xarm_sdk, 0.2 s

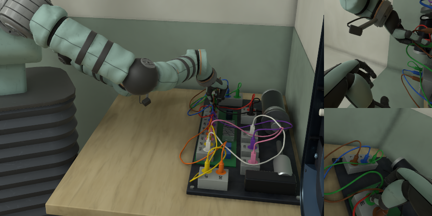R 604 -127 901, 1 26 -96, 100 1 1, 0, tips 13 34 103, 13 51 106, 6 38 53. L 545 -3 957, 87 27 -41, -49 37 -79, 29, tips 13 -11 91, 13 -68 91, 5 -36 62. Base. Camera -48 -1359 1484, 33 86 -40, 94 -35 1
right.set_servo_cartesian([604.3, -127.1, 900.8, 179.5, -15.2, 90.6])
right.set_gripper_position(0)
right.move_thumb(12.9, 34.0, 103.3)
right.move_index(13.0, 51.1, 105.7)
right.move_middle(5.5, 38.0, 53.0)
left.set_servo_cartesian([544.9, -2.6, 957.3, -117.4, 26.8, -86.2])
left.set_gripper_position(303)
left.move_thumb(12.9, -10.6, 90.7)
left.move_index(13.2, -67.6, 91.4)
left.move_middle(5.2, -36.2, 62.2)
base.move(0.0, 0.0, 0.0)

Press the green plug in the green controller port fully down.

right.set_servo_cartesian([604.9, -126.8, 890.4, 179.8, -15.0, 90.5])
right.move_thumb(21.9, 77.0, 68.3)
right.move_index(25.2, 4.0, 65.8)
right.move_middle(5.5, 38.0, 52.8)
left.set_servo_cartesian([546.1, -2.6, 956.5, -117.6, 26.7, -86.2])
left.set_gripper_position(308)
left.move_thumb(13.3, -9.8, 90.7)
left.move_index(13.2, -67.7, 91.5)
left.move_middle(5.0, -36.6, 61.8)
base.move(0.0, -0.1, 0.0)
